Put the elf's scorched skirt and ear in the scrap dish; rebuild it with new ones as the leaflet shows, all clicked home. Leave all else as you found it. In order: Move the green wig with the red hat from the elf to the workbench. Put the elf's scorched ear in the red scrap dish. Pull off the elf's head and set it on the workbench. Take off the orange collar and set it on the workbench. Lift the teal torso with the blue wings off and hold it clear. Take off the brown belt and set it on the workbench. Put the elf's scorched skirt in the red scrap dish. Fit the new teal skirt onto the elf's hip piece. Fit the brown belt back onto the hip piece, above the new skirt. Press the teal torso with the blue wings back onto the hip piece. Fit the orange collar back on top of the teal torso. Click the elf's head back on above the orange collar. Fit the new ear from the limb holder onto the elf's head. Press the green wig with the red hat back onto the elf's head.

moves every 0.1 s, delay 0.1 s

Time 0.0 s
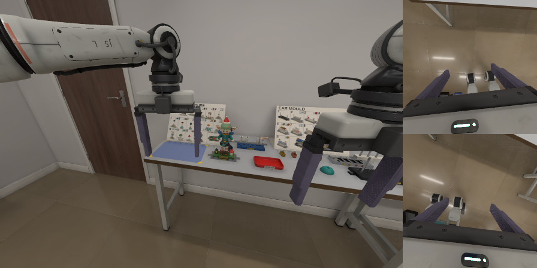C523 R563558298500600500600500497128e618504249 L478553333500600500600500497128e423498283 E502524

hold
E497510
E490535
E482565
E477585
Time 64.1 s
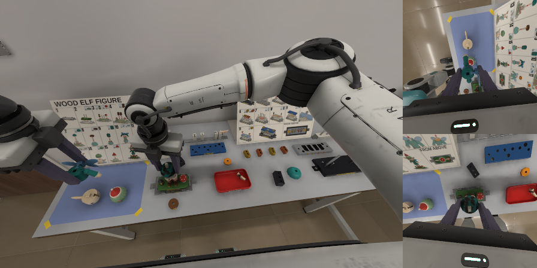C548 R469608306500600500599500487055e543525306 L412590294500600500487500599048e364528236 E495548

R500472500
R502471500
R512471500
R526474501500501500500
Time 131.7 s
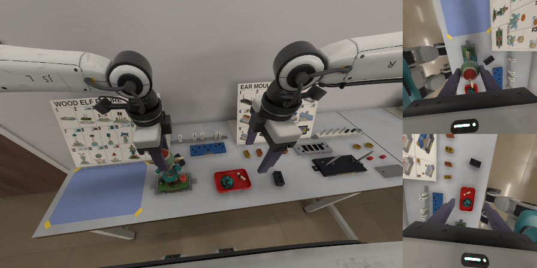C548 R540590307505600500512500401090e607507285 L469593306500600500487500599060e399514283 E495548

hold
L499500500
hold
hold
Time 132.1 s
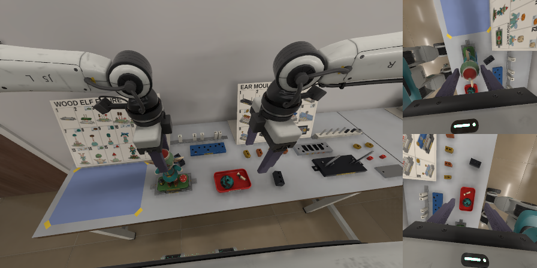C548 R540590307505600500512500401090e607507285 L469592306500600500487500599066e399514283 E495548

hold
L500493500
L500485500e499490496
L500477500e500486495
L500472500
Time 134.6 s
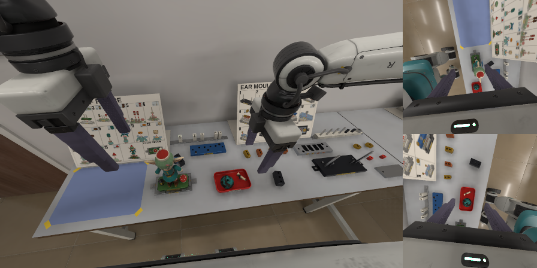C548 R540590307505600500512500401090e607507285 L453560294500600500487500599090e385503265 E495548

hold
hold
hold
hold
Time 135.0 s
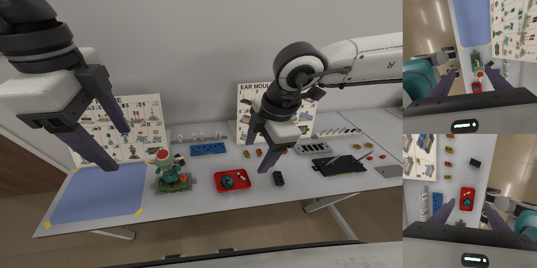C548 R540590307505600500512500401090e607507285 L453560294500600500487500599090e385503265 E495548

done
